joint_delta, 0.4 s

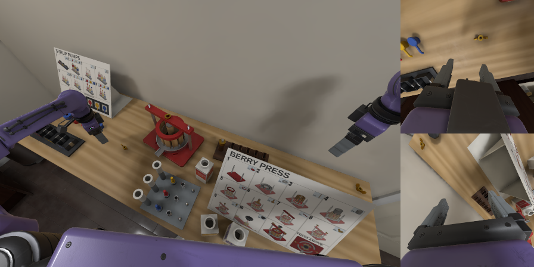R joints 152 82 40 113 -37 -122 30, 422 -399 321, 0 0 -100, -65 76 0, 94. L joints 91 74 72 83 -62 -87 -12, 498 498 124, -1 0 -100, -73 -69 0, 64. Torso joints 801. Base. Head 6 54. Camera 123 7 727, 58 6 -81, 10 -100 0

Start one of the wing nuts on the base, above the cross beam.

R499501500501499501500500 L407418498493433619678500 T501 B500500500
